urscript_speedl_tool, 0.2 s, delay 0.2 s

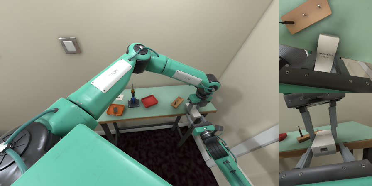R 343 548 360, -16 4 99, 99 0 16, 69. L 339 515 384, -1 100 0, 99 1 16, 47. Head 30 44. Camera 544, 0 70 72, 100 0 0

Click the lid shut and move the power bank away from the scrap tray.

speedl(in_tool([-0.002, -0.001, -0.105, 0.00, 0.00, 0.00]), a=5) # right
rq_move(94) # right
speedl(in_tool([0.032, 0.021, -0.068, 0.00, 0.00, 0.02]), a=5) # left
rq_move(166) # left
set_head([0.00, 0.00])
